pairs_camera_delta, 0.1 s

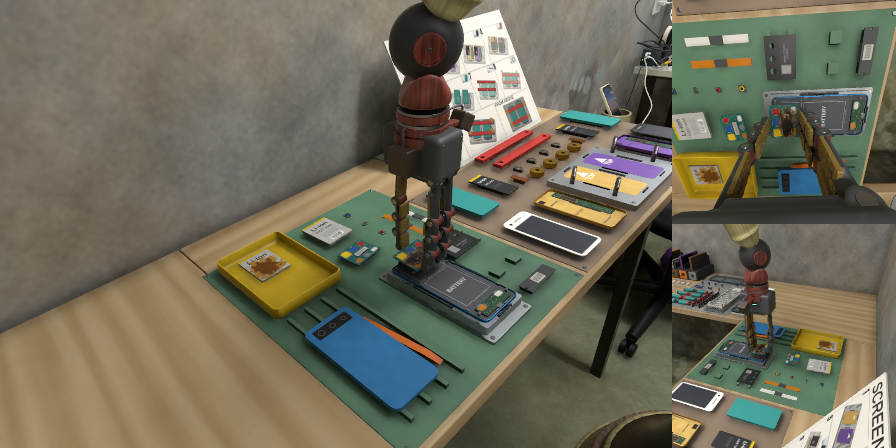R 119 29 659, 7 84 54, 67 36 -65, 45. Camera 437, -9 -85 -52

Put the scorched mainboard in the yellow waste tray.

position x=-22 y=-4 z=-3 grip=-4
